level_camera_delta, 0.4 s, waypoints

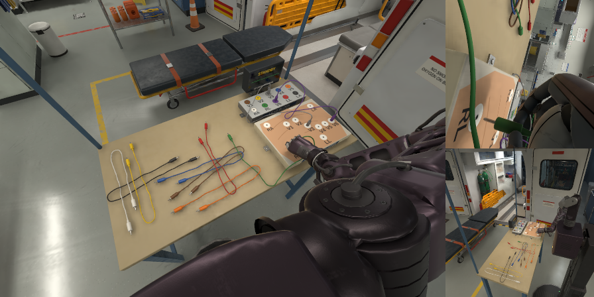R 278 566 390, 28 55 79, -93 -5 36, 3, tips 14 26 91, 16 45 93, 6 38 53, -9 36 47, -18 35 43. Base. Head -28 57. Camera 1494, 0 84 54, 100 0 0

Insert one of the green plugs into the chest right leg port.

R500511499500500500497t501506497i501489493m500500500r500499500l501499500 B500500500 E500500
